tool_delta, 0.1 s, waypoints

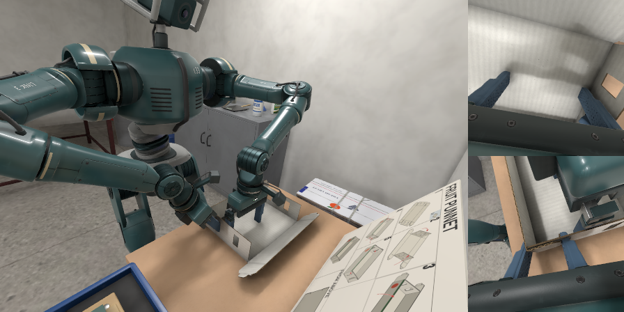R -23 412 473, 47 80 38, 63 0 -77, 45. L 69 431 480, 1 100 -1, -71 0 -70, 110. Base. Camera 1274, 4 41 91, 100 -9 0

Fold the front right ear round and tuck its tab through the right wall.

R500499501505501493498 L497502515500499501500 B500500500
